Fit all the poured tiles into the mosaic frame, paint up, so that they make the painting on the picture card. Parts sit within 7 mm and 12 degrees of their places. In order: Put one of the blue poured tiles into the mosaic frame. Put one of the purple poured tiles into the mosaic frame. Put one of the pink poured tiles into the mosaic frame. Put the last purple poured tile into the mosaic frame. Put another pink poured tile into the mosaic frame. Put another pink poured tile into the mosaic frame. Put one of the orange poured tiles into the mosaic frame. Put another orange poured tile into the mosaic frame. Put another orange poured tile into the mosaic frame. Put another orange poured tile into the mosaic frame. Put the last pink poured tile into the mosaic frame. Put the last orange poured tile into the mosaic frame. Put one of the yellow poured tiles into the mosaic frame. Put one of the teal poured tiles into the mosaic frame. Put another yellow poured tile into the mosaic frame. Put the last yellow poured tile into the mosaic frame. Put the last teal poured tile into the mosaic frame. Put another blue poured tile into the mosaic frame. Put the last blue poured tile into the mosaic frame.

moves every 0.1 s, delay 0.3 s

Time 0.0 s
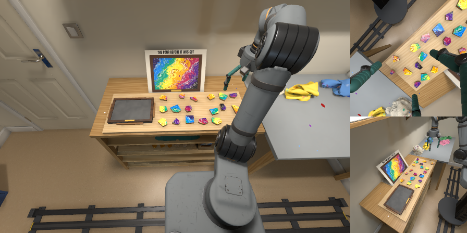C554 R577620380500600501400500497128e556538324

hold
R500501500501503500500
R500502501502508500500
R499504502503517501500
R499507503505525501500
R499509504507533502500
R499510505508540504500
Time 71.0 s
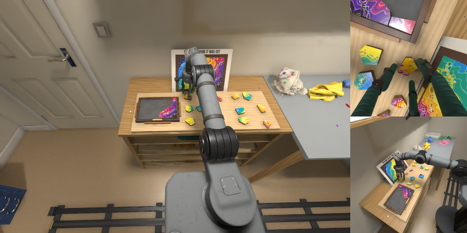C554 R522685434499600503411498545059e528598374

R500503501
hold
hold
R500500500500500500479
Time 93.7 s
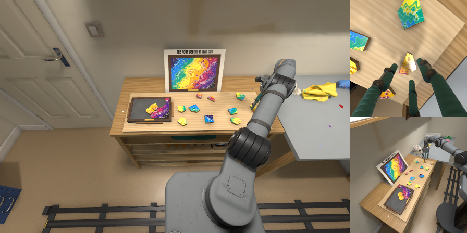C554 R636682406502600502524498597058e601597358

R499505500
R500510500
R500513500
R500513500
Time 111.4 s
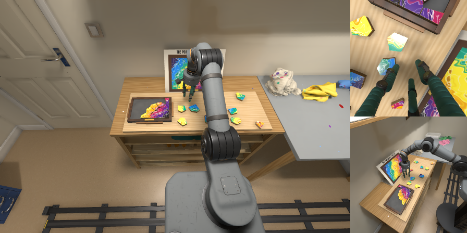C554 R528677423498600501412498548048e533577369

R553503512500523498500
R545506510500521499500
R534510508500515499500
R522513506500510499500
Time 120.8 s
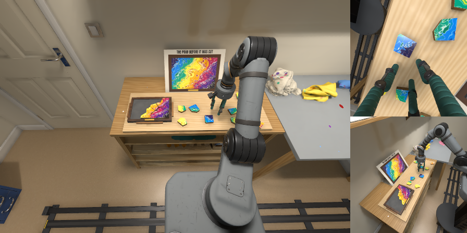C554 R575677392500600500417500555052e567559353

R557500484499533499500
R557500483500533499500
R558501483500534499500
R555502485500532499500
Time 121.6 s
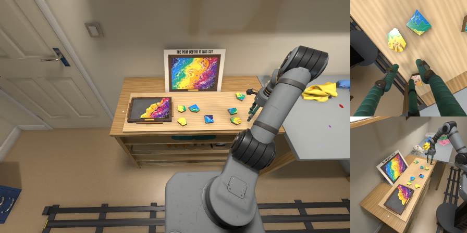C554 R622677379499600500498500600052e598564344

R505506498
R501501500
hold
hold
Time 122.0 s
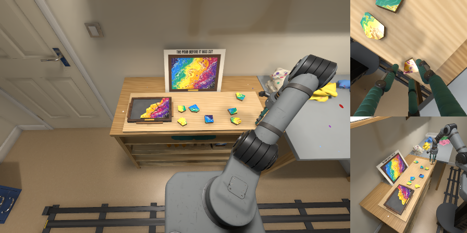C554 R632682376499600500518500598052e603569343

R501505501
R502510501
R502512501
R502512500
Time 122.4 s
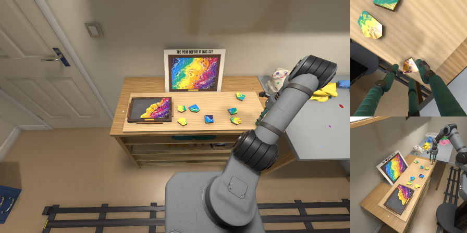C554 R633683376500600500518500598052e604569343

R500510499
R500507500
R500504500
hold
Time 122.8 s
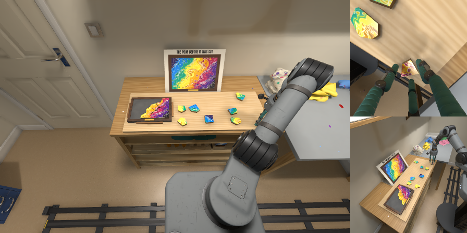C554 R633688376500600500518500598052e605573345

hold
hold
R500500500500500500479
hold
hold
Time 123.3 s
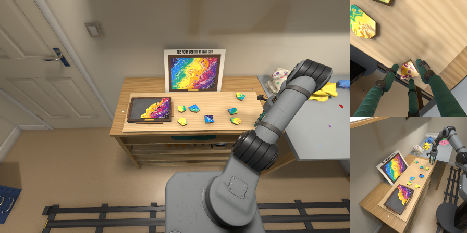C554 R633689376500600500518500598052e605573345

hold
hold
hold
hold
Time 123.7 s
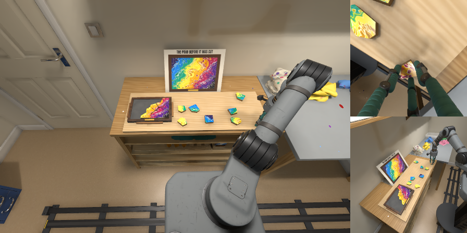C554 R633689376500600500518500598037e605573345

R500500500500500500493
R500494500
R500484500500500500504
R496478501500499500500
R490478504500495500500
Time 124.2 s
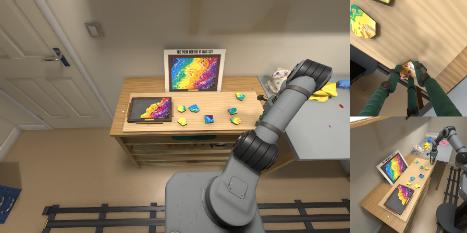C554 R633687376500600500518500598037e605573344

R480482508500489500500
R469486512499484500500
R458490517499478500500
R450496520499473501500
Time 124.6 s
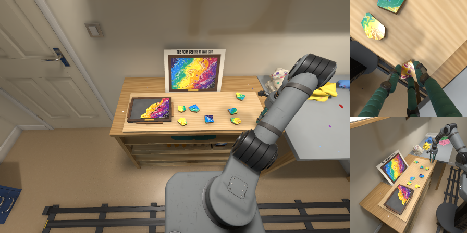C554 R629679378500600501509499600037e600566343

R446500521500471501500
R445500521500471501500
R445499521500471501500
R446500521500470501500
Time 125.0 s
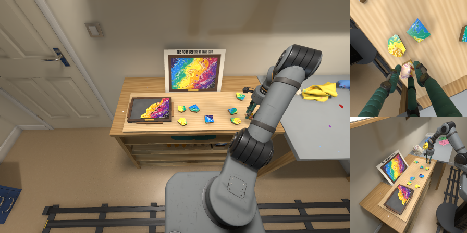C554 R607676386500600500471500596037e586562348

R446501521500470500500
R445500522500471500500
R445500522500471501500
R445500522500471501500
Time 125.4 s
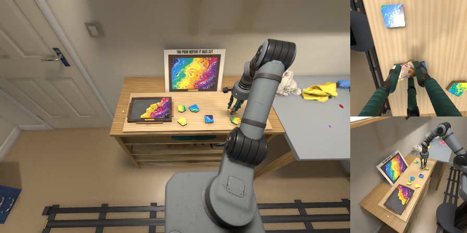C554 R583676395501600500431501572037e571561355

R446500522501471501500
R446500521500470501500
R445500522500470501500
R445500522501471500500
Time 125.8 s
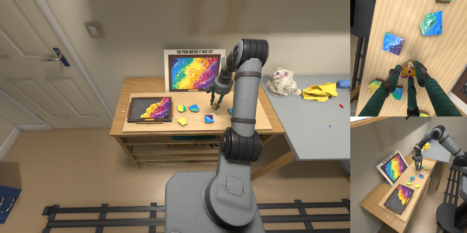C554 R558676405500600500406500535037e555564360

R445500522501471500500
R445501522500471501500
R449502521500473501500
R456504518501476501500
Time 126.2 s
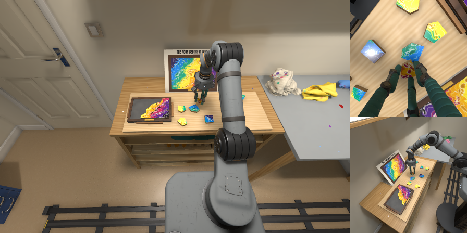C554 R530676416500600499401500484037e539571365

R466506514501481501500
R477508510501487500500
R488507506501493500500
R496504502
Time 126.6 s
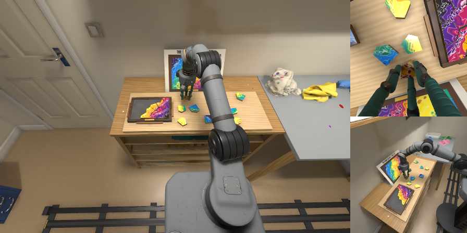C554 R514678422500600499411500454037e526581369

R499500501
hold
R500500500
B500504500
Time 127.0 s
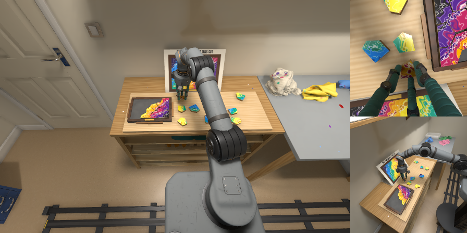C554 R510680423500600500414500448037e524584370

B500514500
B500529500
B500543500
B500552500
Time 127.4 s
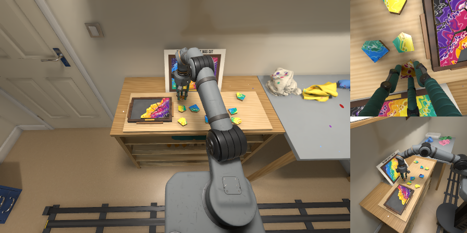C554 R510680423500600500414500449037e524584370

B501556500
B501554500
B500547500
B500536500
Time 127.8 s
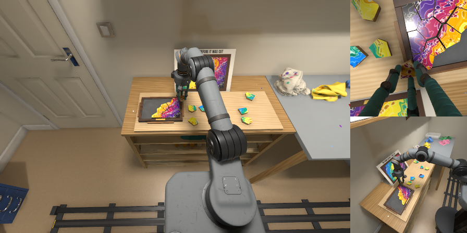C554 R510680423500600500414500448037e524584370

B500522500
hold
hold
hold
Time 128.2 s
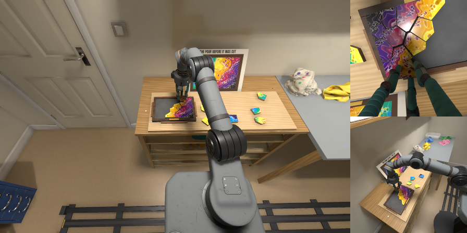C554 R511680423501600500414501449037e525584370

hold
hold
hold
hold
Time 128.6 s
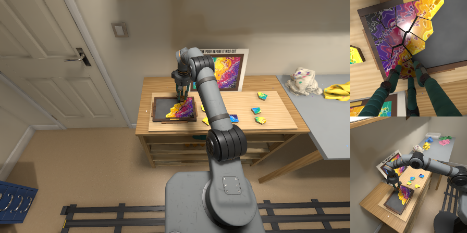C554 R510680423500600500414500449037e524584370

hold
hold
hold
R499501501
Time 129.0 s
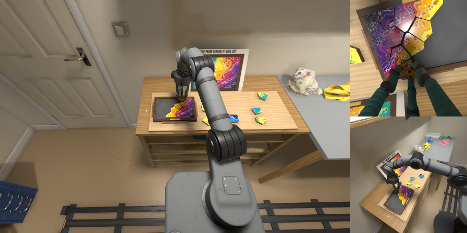C554 R510680423500600500414500449037e524584370

R499503502500499500500
R499505501
R499505500
R499505500
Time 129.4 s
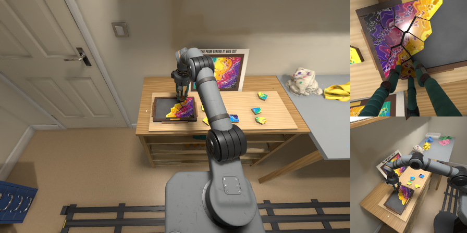C554 R510680424500600500415500448037e524585370

R500504500
R501503500
R502502499
hold
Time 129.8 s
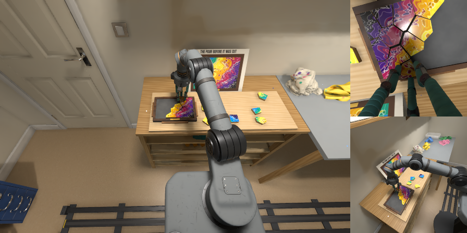C554 R510682424500600500415500448037e523587371

R501501499
R500501500
hold
hold
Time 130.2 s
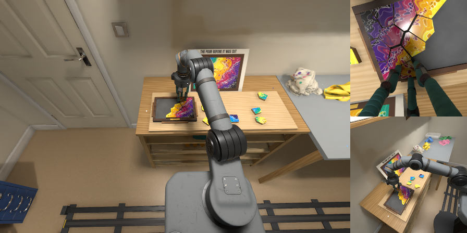C554 R510683423500600500415500448037e524586371

hold
R500500500500500500526
hold
hold
hold
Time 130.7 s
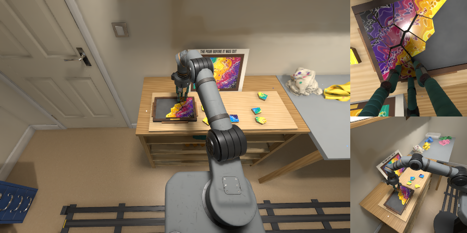C554 R510683423500600500415500448040e524587371

hold
hold
R500497500
R500490500
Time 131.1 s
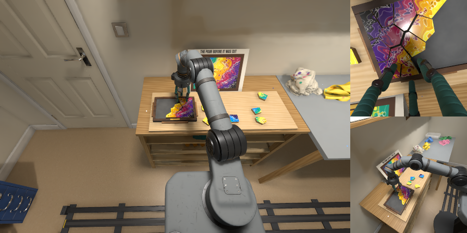C554 R510683423500600500415500448063e524587371

R502486498500502500500
R505488494500506500500
R511492488500512500500
R519494480500520500500
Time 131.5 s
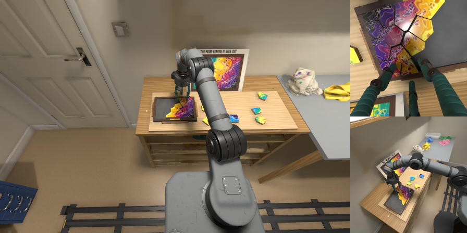C554 R511680423500600500414500449063e524584370

R527495473500527500500
R532497467500533500500
R535499463499537500500
R536500461499538500500
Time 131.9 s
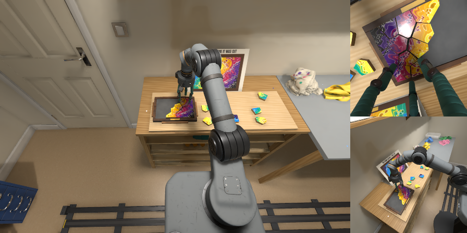C554 R520677413500600501402500482063e530572365

R536500461499538500500
R536500461499539500500
R534502463499537500500
R530505468498532500500
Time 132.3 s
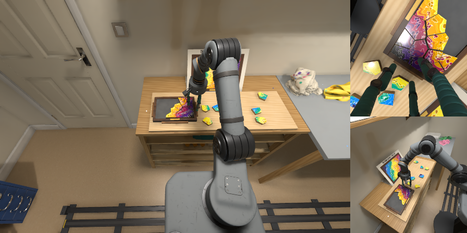C554 R534676399500600501406499533063e540560357

R524508474498526500500
R516512483499518499500
R509512490499510499500
R504507495
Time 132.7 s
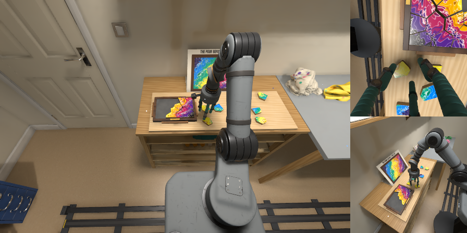C554 R549679384500600501436499576063e549555353

R502502499500501500500
R500500500500500500500
hold
R500501500
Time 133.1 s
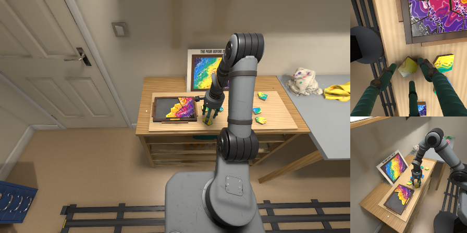C554 R551682382500600500440500580063e550556354

R501506500
R501510500
R501512501
R500512501
